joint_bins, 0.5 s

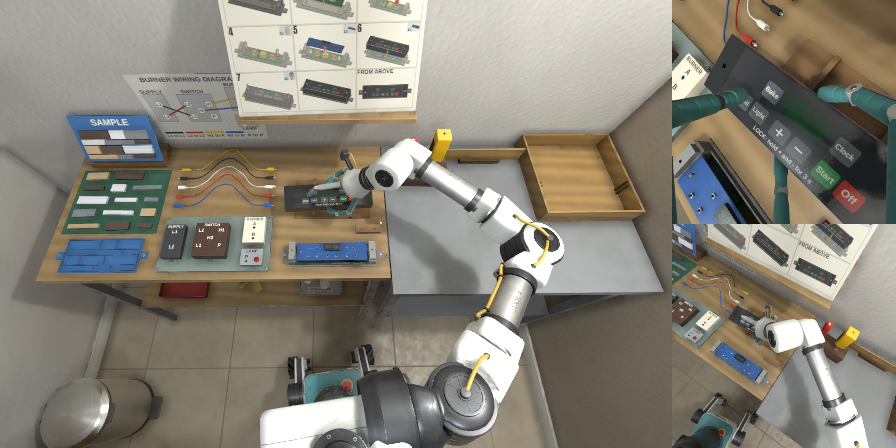R joints 79 50 -73 98 -88 59 -49, 621 -49 91, 31 55 -78, 13 -83 -54, 80, tips 0 -47 200, 41 21 200, -42 20 200. Torso joints 299. Camera 106 -17 953, 43 -6 -90, -15 -99 0

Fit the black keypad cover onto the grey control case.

124 140 131 153 136 135 146 95 128 128 128 128 128 128 128 128 128 128
